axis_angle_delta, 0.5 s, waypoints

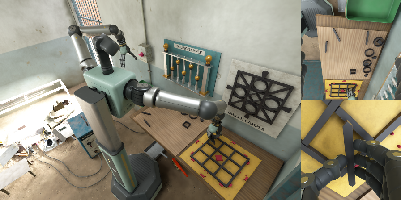R 399 -590 61, -4 -2 -100, -54 84 1, 7, tips 0 -14 144, 23 11 146, 0 11 146, -23 11 147. L 444 244 489, 5 -17 -98, 98 -17 8, 126, tips 0 76 145, 23 -74 147, 0 -74 147, -23 -74 147. Base. Camera -403 -732 1058, 57 53 -63, 61 -78 -10

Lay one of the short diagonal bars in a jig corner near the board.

right position: 0.4 -2.4 -2.0; rotation: -0.26 -0.01 -0.96 2.1; gripper: 0.0; thumb: 0.0 1.2 -0.5; index: 0.0 -0.6 -0.3; middle: 0.0 -0.7 -0.3; ring: 0.0 -0.7 -0.2
left position: 0.0 0.0 0.0
base: 0.0 0.0 0.0
